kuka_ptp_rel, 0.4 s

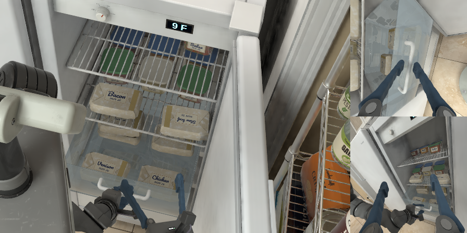R joints 6 21 -41 124 -113 60 -59, 294 132 523, -7 99 -9, 98 5 -19, 124. L joints -35 0 -14 104 -41 -70 27, 261 298 154, 45 58 -68, -29 -62 -73, 28. Camera 128 -422 1596, 20 56 -81, 97 -22 9

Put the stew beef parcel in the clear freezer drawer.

L: PTP_REL {A1 -0.55, A2 -2.55, A3 -0.95, A4 5.77, A5 -1.17, A6 -4.17, A7 -3.51}
L: GRIP(36.5)
